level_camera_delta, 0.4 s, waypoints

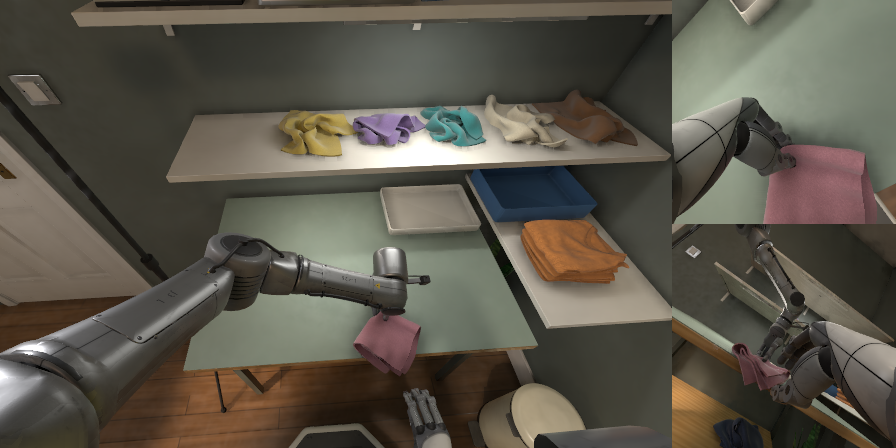R 176 795 117, -13 55 82, -8 -83 54, 36, tips 14 25 134, 25 77 135, 7 77 135, -12 78 131. L 139 797 348, 3 87 -50, 5 -50 -87, 5, tips 16 -35 136, 25 -54 136, 6 -57 137, -11 -52 132. Base. Camera 1624, 0 76 65, 100 0 0

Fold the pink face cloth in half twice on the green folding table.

R506520529522496504528t498486500i500514500m500514500r500514500 L500500500500500500495t502482495i497510497m500506497r500500500 B500500500
